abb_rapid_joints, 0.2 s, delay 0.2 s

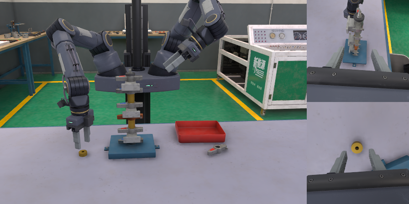R joints 15 69 22 63 -50 59 -42, 610 -215 55, -1 -1 -100, -91 42 1, 50. L joints 3 39 -2 74 33 72 75, 565 113 338, 2 -77 -64, -100 -3 0, 62. Torso joints 499. Base. Camera 1557 -2 548, -94 6 -33, 6 100 0
T_ROB_R: MoveAbsJ [14.8,69.5,21.7,62.5,-49.6,58.7,-42.2], vmax, fine, tool0;
T_ROB_R: g_MoveTo 49.9;
T_ROB_L: MoveAbsJ [3.1,38.7,-1.7,74.1,33.0,71.8,75.0], vmax, fine, tool0;
T_ROB_L: g_MoveTo 62.4;
Set_torso [498.6];
Set_base [0.0,0.0,0.0];

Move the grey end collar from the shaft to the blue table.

T_ROB_R: MoveAbsJ [9.4,66.4,18.8,60.5,-45.2,67.6,-27.2], vmax, fine, tool0;
T_ROB_R: g_MoveTo 54.9;
